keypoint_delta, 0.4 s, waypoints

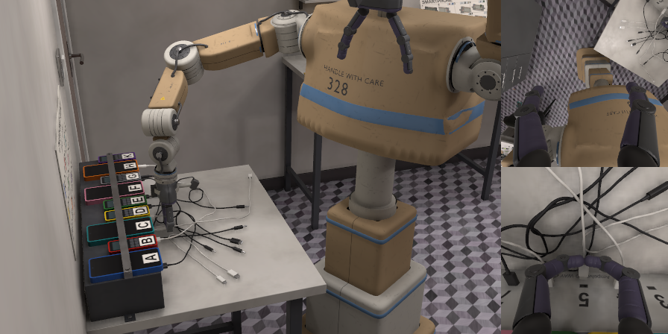R -236 840 1341, -4 100 -1, 27 0 -96, 0, tips 0 -8 130, 0 7 131. L 232 311 1094, 0 100 0, -72 0 69, 126, tips 0 75 146, 0 -74 147. Base. Camera 870, -1 44 90, 100 2 0

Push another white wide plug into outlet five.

R496498483493495525493500526t500504498i500494497 L500500500500500500500500500 B500500501
